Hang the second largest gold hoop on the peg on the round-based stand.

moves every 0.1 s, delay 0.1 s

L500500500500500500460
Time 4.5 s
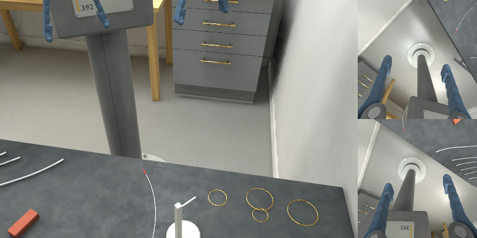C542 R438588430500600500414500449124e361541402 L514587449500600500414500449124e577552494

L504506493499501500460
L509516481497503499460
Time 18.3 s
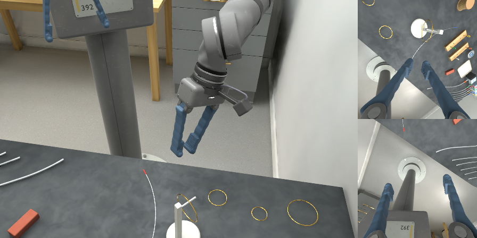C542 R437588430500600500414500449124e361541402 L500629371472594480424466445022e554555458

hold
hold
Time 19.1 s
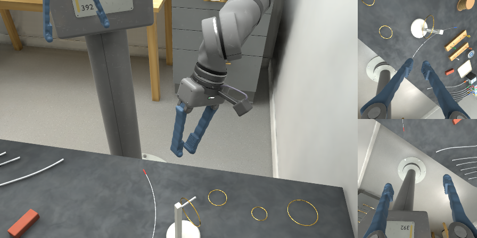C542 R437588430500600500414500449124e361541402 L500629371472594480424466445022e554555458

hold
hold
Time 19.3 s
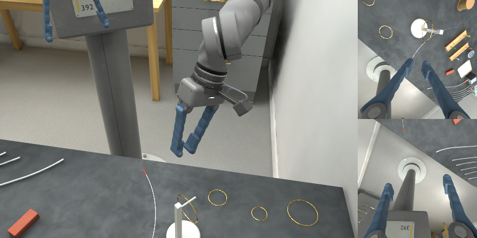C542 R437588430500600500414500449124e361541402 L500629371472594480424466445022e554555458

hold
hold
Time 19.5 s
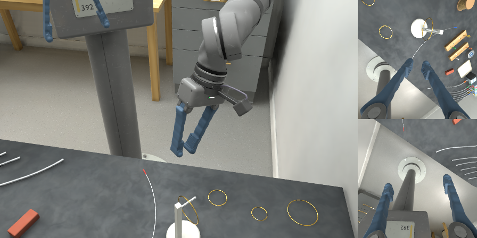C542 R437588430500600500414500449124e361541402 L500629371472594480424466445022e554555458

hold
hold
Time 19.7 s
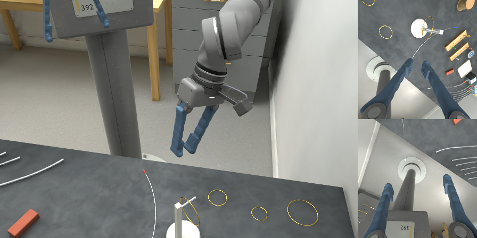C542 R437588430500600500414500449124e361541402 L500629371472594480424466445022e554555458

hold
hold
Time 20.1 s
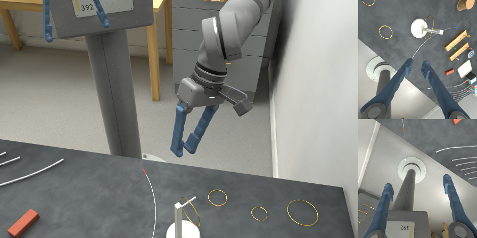C542 R437588430500600500414500449124e361541402 L500629371472594480424466445022e554555458

hold
hold
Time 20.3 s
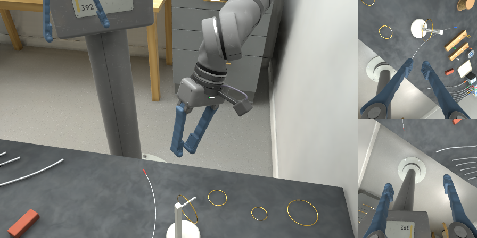C542 R437588430500600500414500449124e361541402 L500629371472594480424466445022e554555458

hold
hold
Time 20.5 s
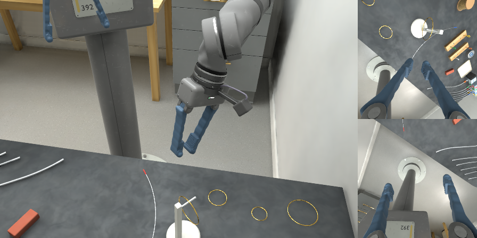C542 R437588430500600500414500449124e361541402 L500629371472594480424466445022e554555458

hold
hold
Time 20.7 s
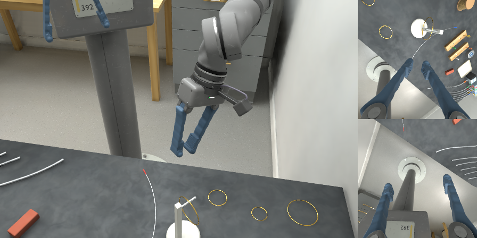C542 R437588430500600500414500449124e361541402 L500629371472594480424466445022e554555458

hold
hold
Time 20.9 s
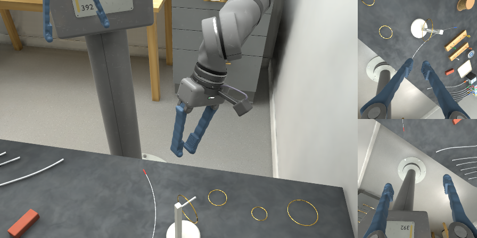C542 R437588430500600500414500449124e361541402 L500629371472594480424466445022e554555458

hold
hold
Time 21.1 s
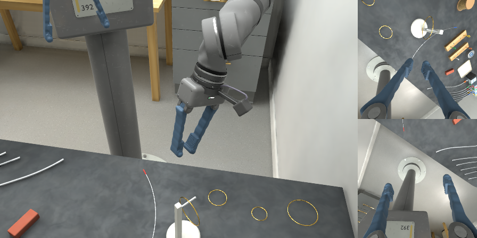C542 R437588430500600500414500449124e361541402 L500629371472594480424466445022e554555458

hold
hold
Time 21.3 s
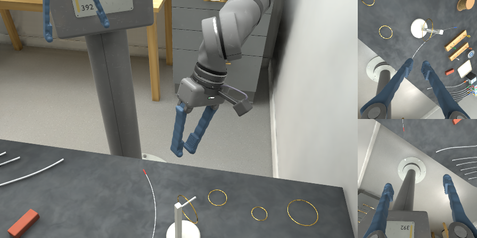C542 R437588430500600500414500449124e361541402 L500629371472594480424466445022e554555458

hold
hold
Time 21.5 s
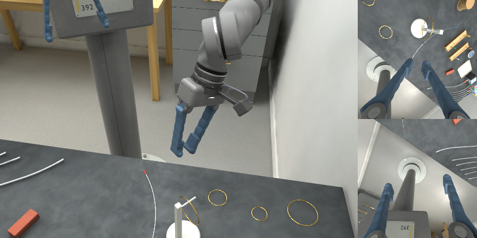C542 R437588430500600500414500449124e361541402 L500629371472594480424466445022e554555458

hold
hold
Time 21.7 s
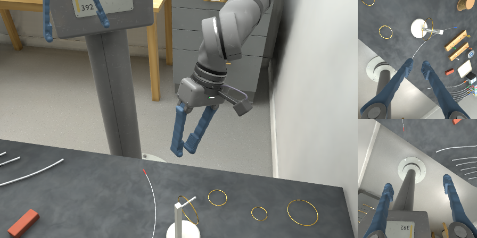C542 R437588430500600500414500449124e361541402 L500629371472594480424466445022e554555458

hold
hold
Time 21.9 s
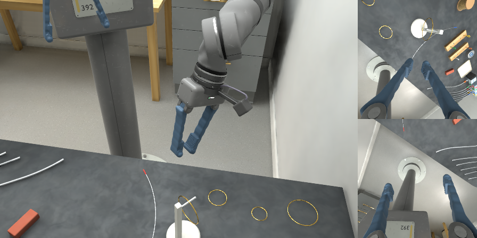C542 R437588430500600500414500449124e361541402 L500629371472594480424466445022e554555458

hold
hold
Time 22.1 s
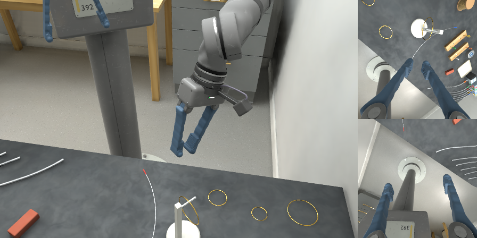C542 R437588430500600500414500449124e361541402 L500629371472594480424466445022e554555458

hold
hold
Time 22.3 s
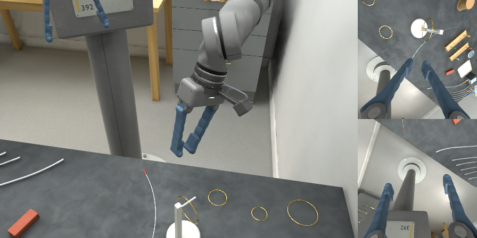C542 R437588430500600500414500449124e361541402 L500629371472594480424466445022e554555458

hold
hold
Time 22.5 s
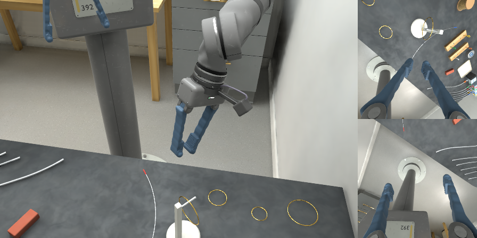C542 R437588430500600500414500449124e361541402 L500629371472594480424466445022e554555458

hold
hold
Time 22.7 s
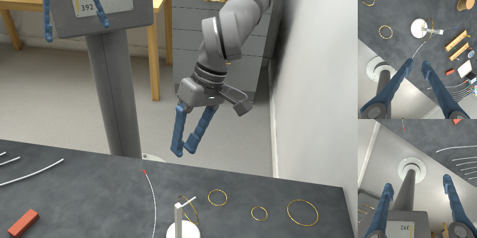C542 R437588430500600500414500449124e361541402 L500629371472594480424466445022e554555458

hold
hold
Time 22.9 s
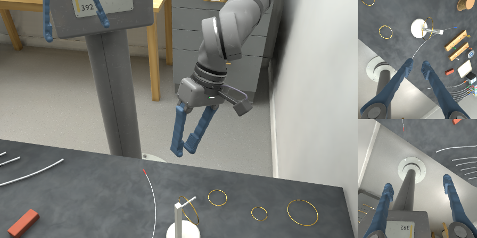C542 R437588430500600500414500449124e361541402 L500629371472594480424466445022e554555458

hold
hold
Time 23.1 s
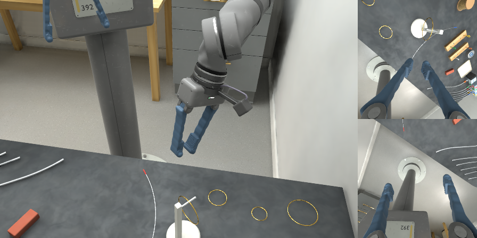C542 R437588430500600500414500449124e361541402 L500629371472594480424466445022e554555458

hold
hold
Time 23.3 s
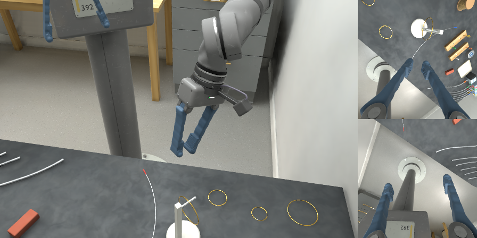C542 R437588430500600500414500449124e361541402 L500629371472594480424466445022e554555458

hold
hold
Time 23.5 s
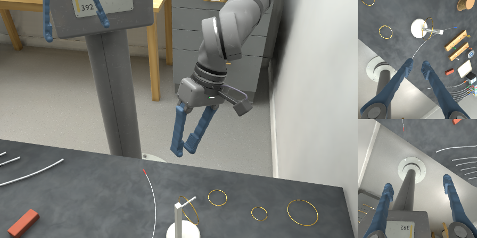C542 R437588430500600500414500449124e361541402 L500629371472594480424466445022e554555458

hold
hold
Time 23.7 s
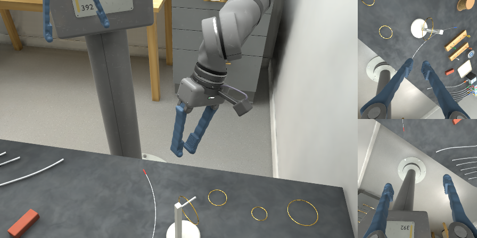C542 R437588430500600500414500449124e361541402 L500629371472594480424466445022e554555458

hold
hold
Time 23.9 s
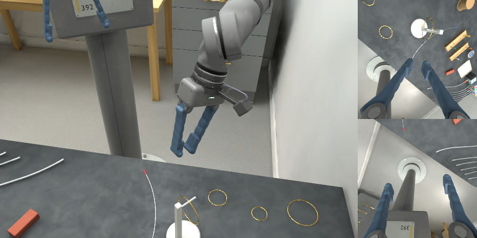C542 R437588430500600500414500449124e361541402 L500629371472594480424466445022e554555458

done
